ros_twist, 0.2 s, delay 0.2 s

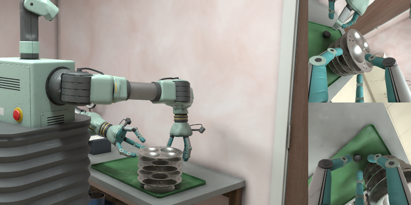R 594 -250 100, -9 -11 -99, -98 -14 10, 45, tips 0 -31 146, 27 15 146, -26 15 147. L 437 -154 165, 21 -94 -28, 2 -28 96, 72, tips 0 23 147, 47 -27 147, -47 -27 146. Base. Camera -832 -1182 594, 79 60 -15, 61 -79 2

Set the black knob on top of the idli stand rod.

right_twist: {linear: {x: -0.003, y: 0.002, z: -0.035}, angular: {x: 0.00, y: 0.00, z: 0.00}}
right_gripper: {position: 0.046}
right_thumb: {thumb_x: 0.000, thumb_y: 0.000, thumb_z: 0.000}
right_index: {index_x: 0.000, index_y: 0.000, index_z: 0.000}
right_middle: {middle_x: 0.000, middle_y: 0.000, middle_z: 0.000}
left_twist: {linear: {x: -0.086, y: 0.098, z: 0.051}, angular: {x: 0.00, y: 0.00, z: 0.00}}
left_gripper: {position: 0.072}
left_thumb: {thumb_x: 0.000, thumb_y: 0.000, thumb_z: 0.000}
left_index: {index_x: 0.000, index_y: 0.000, index_z: 0.000}
left_middle: {middle_x: 0.000, middle_y: 0.000, middle_z: 0.000}
cmd_vel: {linear: {x: 0.000, y: 0.000}, angular: {z: 0.00}}
